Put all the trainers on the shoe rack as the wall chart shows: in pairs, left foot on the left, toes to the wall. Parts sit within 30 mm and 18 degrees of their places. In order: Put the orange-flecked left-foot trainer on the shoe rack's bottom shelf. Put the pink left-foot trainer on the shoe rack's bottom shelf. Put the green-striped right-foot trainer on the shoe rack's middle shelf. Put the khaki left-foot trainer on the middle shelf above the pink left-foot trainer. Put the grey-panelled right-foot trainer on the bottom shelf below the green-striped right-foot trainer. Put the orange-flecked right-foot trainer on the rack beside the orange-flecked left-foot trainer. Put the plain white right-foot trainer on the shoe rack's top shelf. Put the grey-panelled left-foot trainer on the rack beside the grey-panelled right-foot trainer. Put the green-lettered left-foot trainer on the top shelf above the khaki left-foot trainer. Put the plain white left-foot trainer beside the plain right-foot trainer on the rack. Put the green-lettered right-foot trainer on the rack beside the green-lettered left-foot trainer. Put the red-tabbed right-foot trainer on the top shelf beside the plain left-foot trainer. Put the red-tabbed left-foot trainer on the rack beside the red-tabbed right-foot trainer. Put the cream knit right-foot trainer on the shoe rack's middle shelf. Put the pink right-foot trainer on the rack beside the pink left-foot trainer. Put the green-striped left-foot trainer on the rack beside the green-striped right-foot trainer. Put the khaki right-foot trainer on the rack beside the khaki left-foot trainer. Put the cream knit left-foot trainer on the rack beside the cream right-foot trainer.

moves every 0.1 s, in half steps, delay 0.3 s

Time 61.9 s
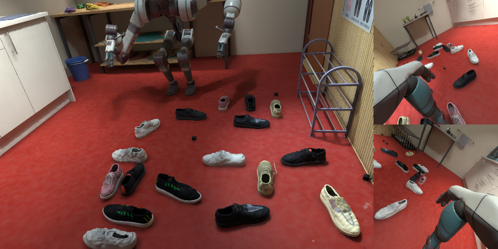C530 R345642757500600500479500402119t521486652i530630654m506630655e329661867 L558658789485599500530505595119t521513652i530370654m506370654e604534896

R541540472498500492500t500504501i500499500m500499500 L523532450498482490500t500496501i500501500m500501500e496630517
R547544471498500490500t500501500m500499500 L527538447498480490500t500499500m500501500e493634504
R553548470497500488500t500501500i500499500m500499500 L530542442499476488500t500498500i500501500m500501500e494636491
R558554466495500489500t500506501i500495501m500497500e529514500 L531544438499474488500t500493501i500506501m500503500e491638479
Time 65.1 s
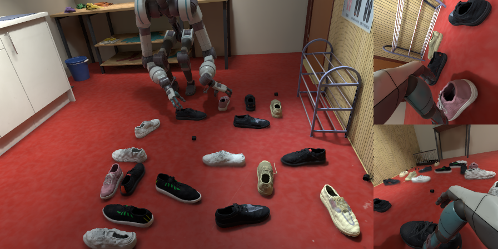C530 R469745743565574487480500402108t521494654i530622655m506622654e390683878 L556747772515582555403501525107t522506654i530378655m506378654e538678860

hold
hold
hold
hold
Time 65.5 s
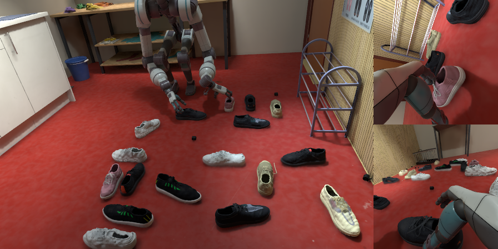C530 R469749743566574487480500402108t521494654i530622655m506622654e390683877 L556748772515582555403501525107t522506654i530378655m506378654e537678860

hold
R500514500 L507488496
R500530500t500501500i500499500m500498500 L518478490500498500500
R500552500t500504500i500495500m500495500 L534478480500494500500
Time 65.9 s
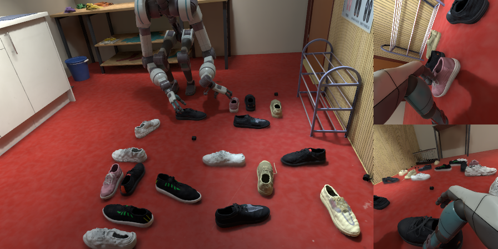C530 R469748743565574487480500402108t521494654i530622655m506622654e390683877 L556748772515582555403501525107t522506654i530378655m506378654e537678860

R500568500t500508500i500492500m500491500 L547490473500492500500t500499500i500501500m500502500
R500570500t500510500i500490500m500490500 L545520473500492500500t500496500i500504500m500505500
R500556500t500510500i500490500m500489500 L534550480t500492500i500508500m500509500
R500532500t500510500i500489500m500489500 L518572488500498500500t500490500i500510500m500510500
